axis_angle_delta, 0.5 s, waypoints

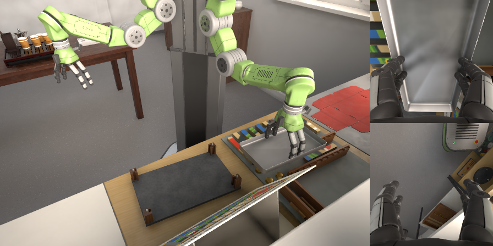R 349 -386 235, 0 0 -100, 0 100 0, 126, tips 18 -74 147, 18 74 147, -18 74 147, -18 -74 147. L 262 479 100, 0 1 -100, 65 76 1, 110, tips 18 63 147, 18 -63 148, -18 -63 148, -18 61 148. Base. Camera 1004 442 721, -71 -34 -61, -41 91 -3

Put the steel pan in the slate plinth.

right position: 0.0 0.0 0.0; rotation: 0.76 -0.65 0.00 0.1
left position: 6.0 -10.8 0.3; rotation: -0.70 -0.07 -0.71 1.0; gripper: 12.6; thumb: 0.0 1.6 -0.6; index: 0.0 -2.8 -1.3; middle: 0.0 -2.8 -1.2; ring: 0.0 3.0 -1.2
